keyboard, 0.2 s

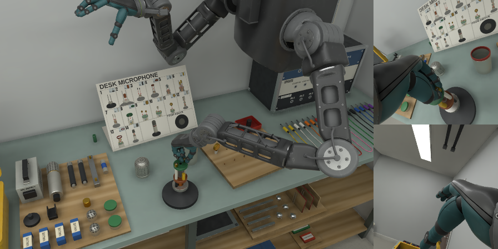R -251 380 926, -57 57 -59, -59 -79 -19, 96, tips 15 -12 123, 21 106 124, 4 106 125, -13 107 122. L 9 826 851, 0 100 -1, 83 0 -56, 3, tips 14 -37 124, 23 -57 126, 6 -54 125, -10 -42 56. Base. Camera 1009, 1 62 78, 100 -2 0

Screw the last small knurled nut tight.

L> a1 w1 e20 x3
